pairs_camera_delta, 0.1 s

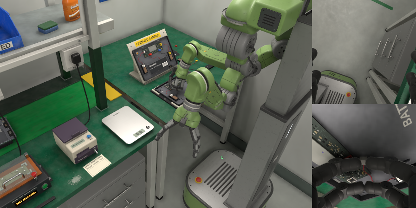R 96 -91 1583, -36 75 56, 18 64 -74, 5, tips 18 -10 131, 18 10 131, -18 7 131, -18 -7 130. L 79 146 1025, -27 88 38, -90 -38 23, 126, tips 18 74 147, 18 -74 147, -18 -74 147, -18 74 147. Base. Camera 1746, 3 -76 -65

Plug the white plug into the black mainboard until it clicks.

R: position x=+0 y=+0 z=+0 rotation rx=+0.0 ry=+0.0 rz=+0.0 grip=-3 thumb thumb_x=+0 thumb_y=+1 thumb_z=-1 index index_x=+0 index_y=-4 index_z=-2 middle middle_x=+0 middle_y=-2 middle_z=-1 ring ring_x=+0 ring_y=+2 ring_z=-1 | L: position x=+0 y=+0 z=+0 rotation rx=-0.1 ry=+0.0 rz=+0.0 | base forward=+0 left=+0 turn_left=+0.0
